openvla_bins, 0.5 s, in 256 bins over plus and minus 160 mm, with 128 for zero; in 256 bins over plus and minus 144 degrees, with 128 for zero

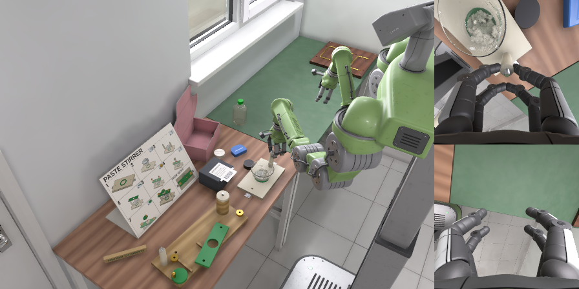R 499 -241 1783, -7 48 87, 28 -83 48, 66, tips 19 -41 147, 18 41 147, -18 41 147, -18 -41 146. L 268 37 1724, 0 74 67, -25 -65 72, 16, tips 18 16 146, 18 -16 146, -18 -5 141, -18 4 141. Base. Camera 1275, 0 -75 -67

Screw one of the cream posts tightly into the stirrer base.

128 128 128 128 128 128 134 128 128 128 128 128 128 128 128 128 128 128 128 125 136 119 128 161 157 4 128 128 128 128 127 130 128 128 129 128 129 130 128 128 128
